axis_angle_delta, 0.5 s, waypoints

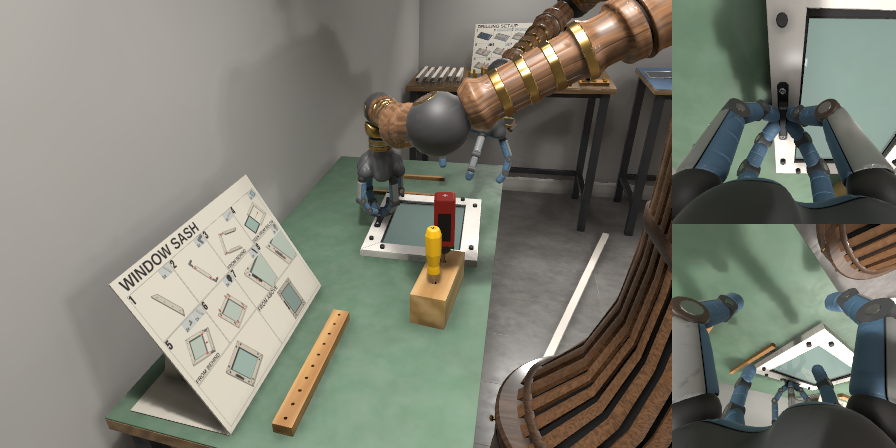R 408 -312 79, 23 20 -95, 6 97 22, 149, tips 0 -84 179, 85 0 179, 0 84 179, -84 0 179. L 644 -79 42, 0 0 -100, -73 -68 -1, 12, tips 0 15 176, 17 -3 173, 3 -16 173, -13 3 171. Base. Camera 442 1147 653, 23 -86 -46, -97 -23 -6

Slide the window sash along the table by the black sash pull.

right position: -0.1 0.0 0.0; gripper: 14.9; thumb: 0.0 0.0 0.0; index: 0.0 0.0 0.0; middle: 0.0 0.0 0.0; ring: 0.0 0.0 0.0
left position: -6.2 0.7 0.2; rotation: 0.02 0.37 0.93 1.0; gripper: 0.0; thumb: 0.6 -2.4 -1.8; index: -2.7 2.0 -2.3; middle: -2.3 2.4 -1.9; ring: 1.2 -1.4 -0.7
base: 0.0 0.0 0.0
